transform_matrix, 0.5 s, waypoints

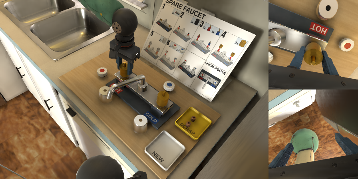R 468 -276 982, 0 0 -100, 0 -100 0, 110. L 747 118 1017, 0 0 -100, -35 94 0, 42. Base. Camera 451 -398 1575, 37 54 -75, 85 -53 3
right matrix: 1.000 0.000 -0.002 0.468 0.000 -1.000 0.000 -0.276 -0.002 0.000 -1.000 0.982; gripper: 0.110
left matrix: -0.937 -0.348 -0.001 0.747 -0.348 0.937 -0.003 0.118 0.002 -0.003 -1.000 1.017; gripper: 0.042
base: 0.000 0.000 0.000

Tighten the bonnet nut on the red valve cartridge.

right matrix: 1.000 0.000 -0.002 0.468 0.000 -1.000 -0.001 -0.275 -0.002 0.001 -1.000 0.981
left matrix: -0.734 0.679 0.003 0.747 0.679 0.734 -0.005 0.118 -0.006 -0.001 -1.000 1.017; gripper: 0.031
